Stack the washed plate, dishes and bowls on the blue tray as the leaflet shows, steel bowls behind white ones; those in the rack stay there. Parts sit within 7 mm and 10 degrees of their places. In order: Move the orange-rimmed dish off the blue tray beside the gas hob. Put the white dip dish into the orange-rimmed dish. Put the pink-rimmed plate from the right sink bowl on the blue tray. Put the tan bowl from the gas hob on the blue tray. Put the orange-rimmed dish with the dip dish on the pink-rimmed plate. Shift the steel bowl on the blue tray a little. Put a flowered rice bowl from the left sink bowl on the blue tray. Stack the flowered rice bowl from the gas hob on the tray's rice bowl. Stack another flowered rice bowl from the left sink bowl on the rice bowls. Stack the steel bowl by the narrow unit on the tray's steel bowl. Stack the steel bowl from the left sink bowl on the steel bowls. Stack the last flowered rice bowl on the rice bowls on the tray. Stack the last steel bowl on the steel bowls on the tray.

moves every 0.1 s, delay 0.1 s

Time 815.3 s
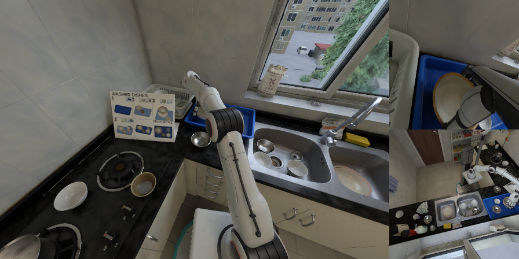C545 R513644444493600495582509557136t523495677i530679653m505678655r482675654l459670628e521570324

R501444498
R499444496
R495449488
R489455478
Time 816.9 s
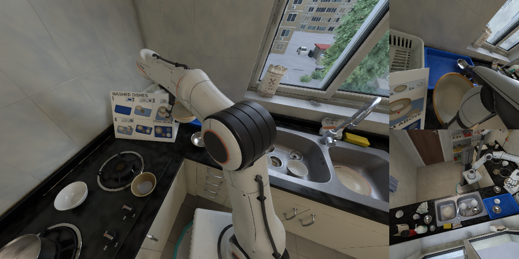C545 R476608392492600497586509551136t521495677i530679654m505678655r482675654l459670627e517543290

R461522490
R471537494499500500500
R484547497
R492547498
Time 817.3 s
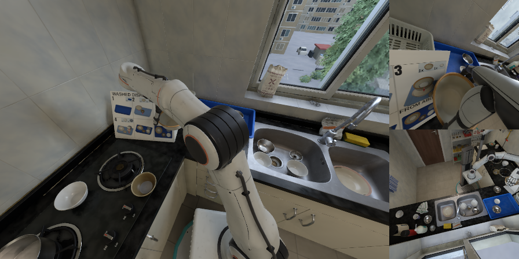C545 R461620389493600496586508550136t521495677i530678654m505678656r482675654l459670627e508548292

R498538498
R500530498t500513501m500498501
R501516499t500505500i500498501l500499501
Rt500470495i501508499m500506499r500498503l501495505
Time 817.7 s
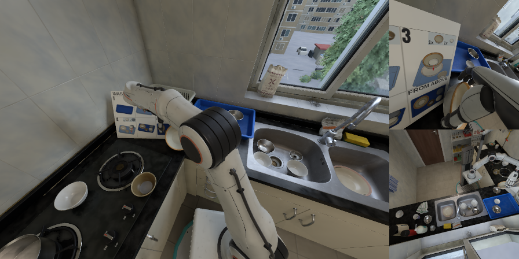C545 R460635388492600496586509550124t521524681i529665660m506673657r483671656l459670627e506550294

R501500498499501501500i501508499m499505499l501495505
Rt500463494i501505500r500498503l501495505
Rt500479495i500497504r500496504l500494505
R501499499500500500500t500489497i500496504r500496504l500494505
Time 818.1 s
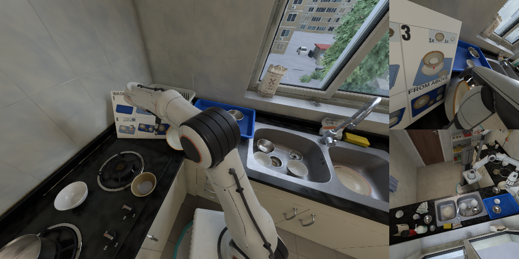C545 R460636388492600495587509549136t521489676i530672660m506678656r483669659l460664633e506550294

Rt500502501i500495504r500495504l500495504
Rt500504502i500494505r500494504l500496503
Ri500495504r499494504l500496503
Rt500503501i500495504r499495504l500496503
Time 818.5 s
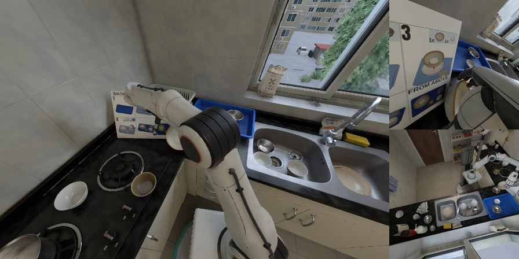C545 R460636388492600495587509549136t521487676i530665666m505678656r483663665l460657639e505550294

Rt500506501i500494504r500495503l500496503
Ri500494504r500495503l500495504
Rt500504500i500499500r500494503l500495503
Rt500495499r500495503l500495503
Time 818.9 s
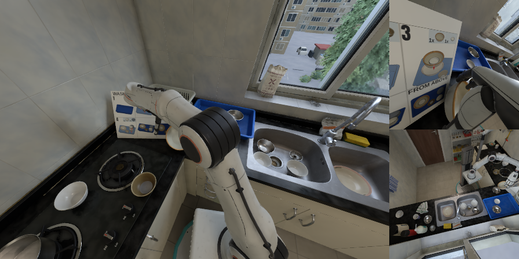C545 R460636388492600495587509549136t521492677i530659671m505678656r482656669l460652643e505550294

Rt500492498r500496503l500495503
Rr500496502
Rt500499500i500501500r500495501
Rr500494500
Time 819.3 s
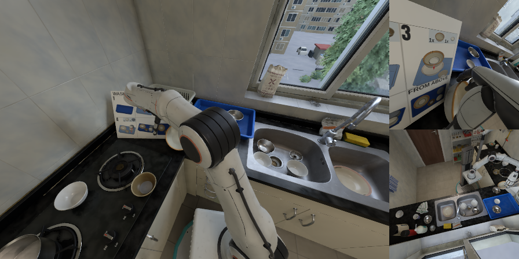C545 R460636388492600495587509549136t521486675i530661669m505678656r482650672l460646646e505550294

Rr500495500
Rt500502501r500494500
Rt500504501r500494500
Rt500506501r500494500
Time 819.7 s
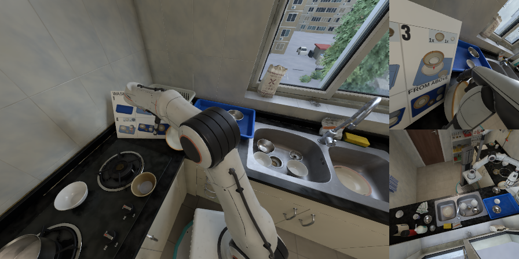C545 R460636388492600495587509549136t521488676i530662669m505678656r482643672l460646646e505550294

Rt500505500r500494500
Rt500497499r500494500l500503498
Rt500493499r500494500
Rt500492499r500494500l500503498
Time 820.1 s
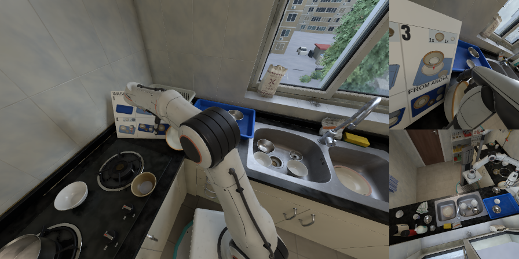C545 R460636388492600495587509549136t521491676i530662669m505678656r482635672l460647646e505550294

Rt500498500r500494500l500502499
Rt500502501r500494500
Rt500506501r500494500
Rt500505501r500494500
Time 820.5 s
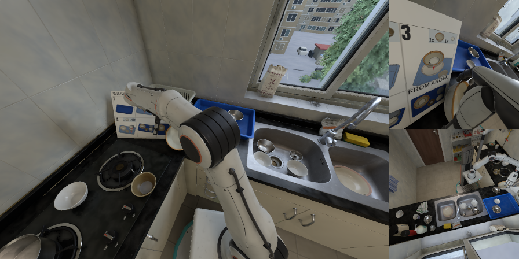C545 R460636388492600495587509549136t521487676i530662669m505678656r482627672l460650644e505550294

Rt500505500r500494500
Rt500496499r500495500
Rr500495500
Rt500493499r500495500
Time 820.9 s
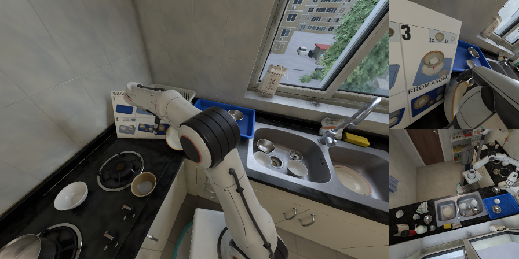C545 R460636388492600495587509549136t521490676i530662669m505678656r483620672l460650644e505550294

Rt500498500r500495500
Rt500501501r500495500
Rt500503501r500495500
Rt500504501r500495500
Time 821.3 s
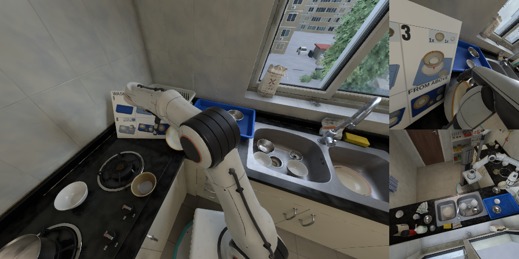C545 R460636388492600495587509549136t521487676i530662669m505678656r483614672l460650644e505550294

Rt500505501r500495500
Rt500504500r500495500
Rt500504500r500495500
Rt500495499r500496500
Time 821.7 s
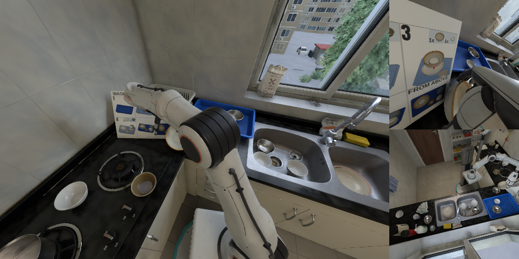C545 R460636388492600495587509549136t522493677i530662669m505678656r483608672l460650644e505550294

Rt500497500r500496500
Rt500504500r500496500
Rt500505500r500496500
Rt500504500r500496500
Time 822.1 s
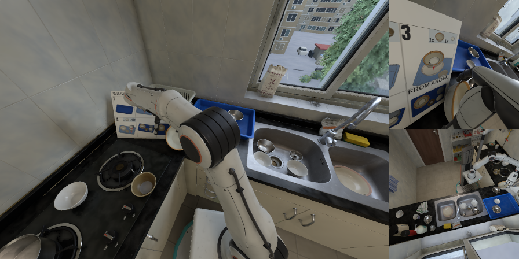C545 R460636388492600495587509549136t522494677i530662669m505678656r483603672l460650644e505550294

Rt499503500r500496500
Rt500504500r500496500
Rr500496500
Rt500503500r500496500
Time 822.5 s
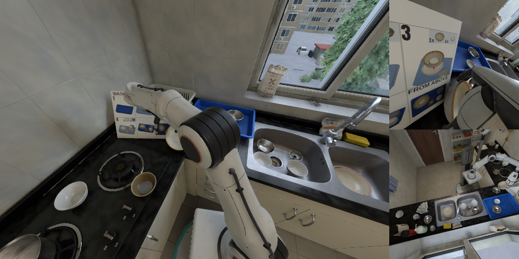C545 R460636388492600495587509549136t522498677i530662669m505678656r483598672l460650644e505550294

Rt500504500r499496500
Rt500504500r499496500
Rt500504500r500496500
Rt500504500r500496500
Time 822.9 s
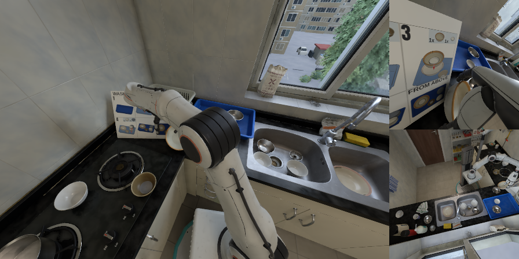C545 R460636388492600495587509549136t522503677i530662669m505678656r482593672l460650644e505550294

Rt500505500r500496500
Rt500506500r500496500
Rt500506500r500496500
Rt500506500r500496500
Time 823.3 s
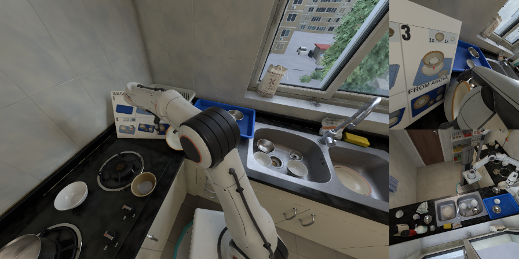C545 R460636388492600495587509549136t522508677i530662669m505678656r482588672l460650644e505550294

Rt500506500r500496500
Rt500505500r500496500
Rt500505500r500496500
Rr500496500
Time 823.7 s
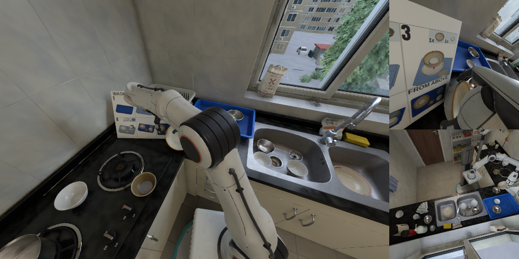C545 R460636388492600495587509549133t522515677i530662669m505678656r482583672l460650644e505550294

Rt500503500r500496500
Rt500503500r500495500
Rr500495500
Rr500496500
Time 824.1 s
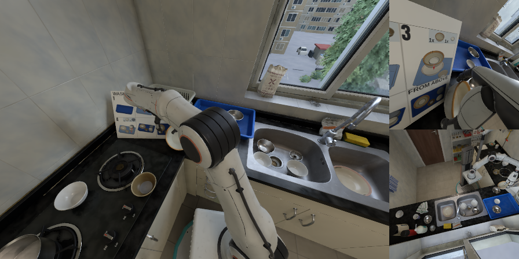C545 R460636388492600495587509549129t522519677i530662669m505678656r482577672l460650644e505550294

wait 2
Rt500495500
Rt500508499i500493503m500497501r498551504l500511492
Rt501521497i499487504m500494502r500590491
Rt502531495i499483505m500492503
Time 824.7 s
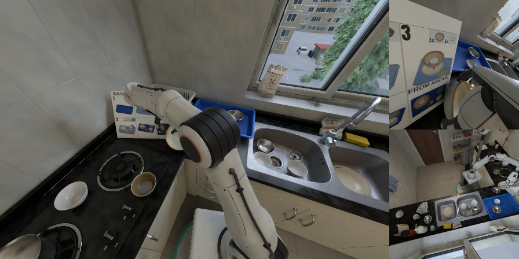C545 R460636388492600495587509549129t522519677i530661670m505678656r481584675l460652643e505550294

Rt501518497i499490503m500495502
Rt501512497i500489505m500492506r501507498l500498501
Rt500505499i499489506m500491508r501495504
Rt497477501i500500499m500500499r500499500l500501500
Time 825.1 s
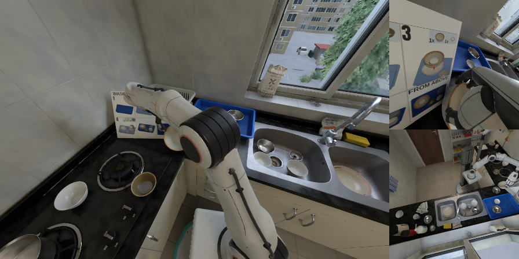C545 R460636388492600495586509549094t523545673i530649674m506671660r482661665l460660637e506550294

Rt496475504i499504497m499504496r500504497
Rt496476504i499507495r500507496
Rt498490503i500502499m500501499r500502499
R501498499t497488502
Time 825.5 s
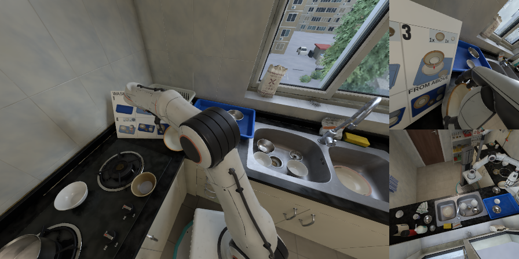C545 R460636388492600495586509549117t519523676i531650673m505672659r482661665l460660636e505550294

Rt497487501m500499500
Rt497485501
Rt498484499
hold
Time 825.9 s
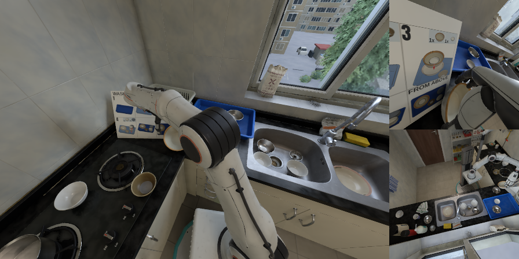C545 R460636388492600495586509549132t516507678i531650673m505671659r482661665l460660636e506550294

Rt499492499
hold
hold
hold
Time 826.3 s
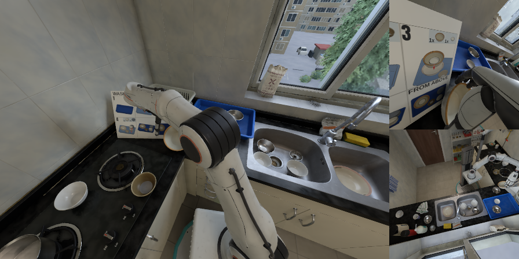C545 R460636388492600495586509549136t514494677i531650673m505671659r482661665l460660636e506550294

hold
hold
R502499499
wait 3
Rt513477493r498503500l491505496
Rt512469489
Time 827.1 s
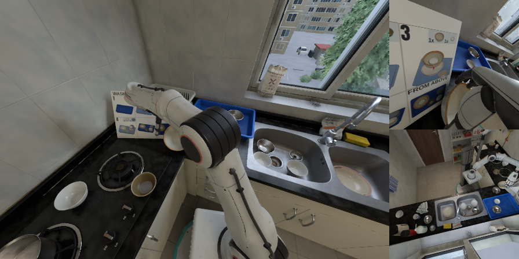C545 R460636388492600495586509549136t514494677i531650673m505671659r482661665l460660636e506550294

Rt512469487l492505496
Rt506482491i499499500r499503500l496504496
Rt503493496l498503496
Rt501497499r500503500l499503496
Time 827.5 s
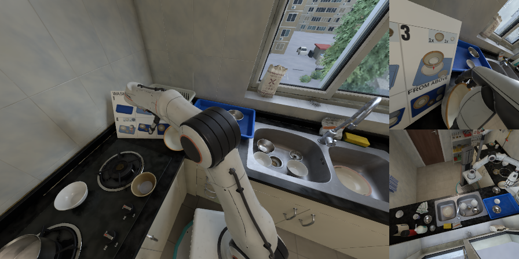C545 R460636388492600495587509549136t529461665i531650673m505671659r480663666l450667631e506550294

Rr501504499l499503496
Rt500498499r502506498l499504497
Rr503507497
Rr501506498l499503496
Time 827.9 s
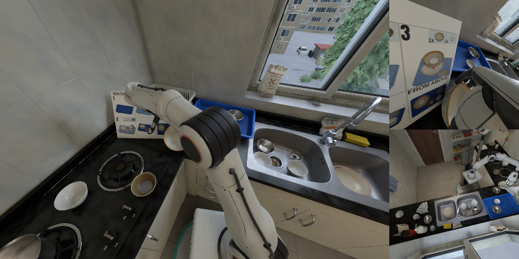C545 R460636388492600495587509549136t530459664i531650673m505671659r480667665l450667631e506550294

Rr499504499l499503496
Rr498503500
Rr498503499
R501500497502498500500
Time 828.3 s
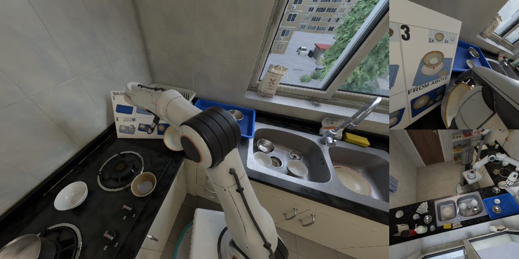C545 R460636388492600495586509549136t530457663i531650673m505671659r480674663l448671626e506550294

R502501495504495499500
R502501493505493498500
R503501493506492498500
R504502492507491498500
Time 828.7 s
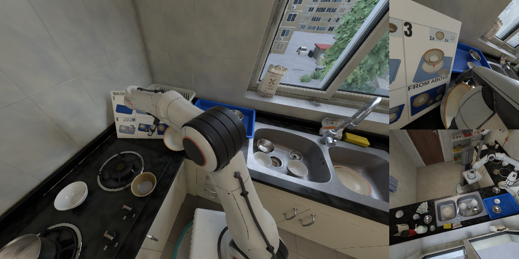C545 R460637387494600499583506555136t530457663i530650673m505671659r479676662l448671625e507547291

R505503492507491498500
R505504492508490498500
R506504492509489497500
R506504492509489497500
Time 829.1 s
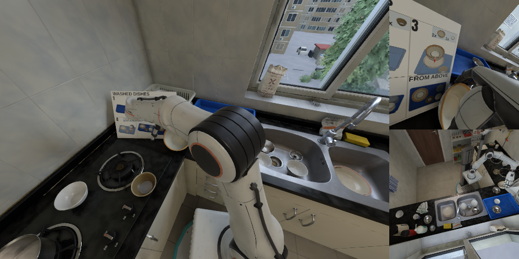C545 R462638385496600509574496567136t530457663i530650673m505671659r479676662l448671625e512542284

R507504493508489497500
R507505493508488497500
R507505494508488498500
R507504494508490498500
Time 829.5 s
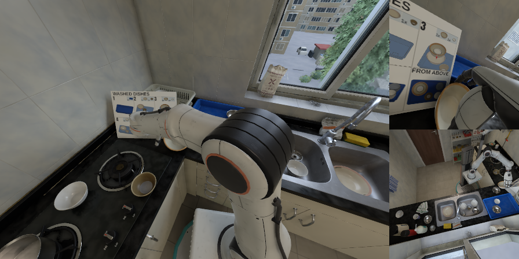C545 R465641383499598521560484578136t530457663i530650673m505671659r479676662l448671625e517538277

R508504495508490498500
R507505496507491498500
R507504497506492498500
R505503498505494499500
